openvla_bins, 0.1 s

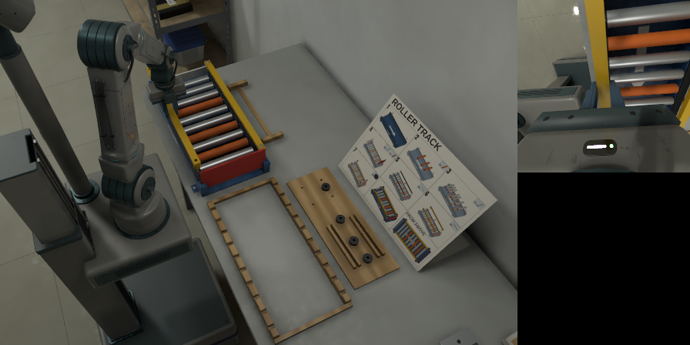R -286 -198 1465, 0 61 79, 90 -34 26, 21. Base. Camera 1967, 0 -61 -79

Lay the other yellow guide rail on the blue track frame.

127 129 130 128 128 128 22 128 128 128
